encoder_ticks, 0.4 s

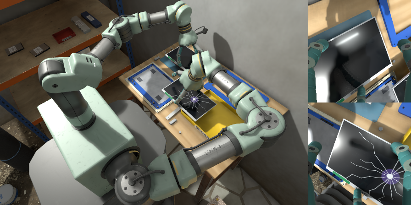R joints 98 21 -92 106 -105 80 -24, 455 44 906, 2 36 -93, -7 -93 -36, 134, tips 0 -81 147, 64 32 149, -64 31 149. L joints 89 31 -82 63 -107 100 -84, 632 174 890, 3 -38 -92, 8 -92 38, 134, tips 0 81 146, 64 -32 149, -64 -32 149. Torso joints 258. Base. Camera 32 -373 1644, 30 49 -82, 79 -61 -8
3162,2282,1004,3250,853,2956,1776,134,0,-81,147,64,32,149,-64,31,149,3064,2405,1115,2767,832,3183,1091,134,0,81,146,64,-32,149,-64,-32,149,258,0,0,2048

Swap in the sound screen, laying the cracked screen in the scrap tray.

3170,2469,981,3269,904,2985,1581,119,0,-81,146,43,27,152,-43,26,152,3036,2536,1146,3074,816,3151,1279,119,0,82,146,42,-28,152,-42,-27,152,258,0,0,2048
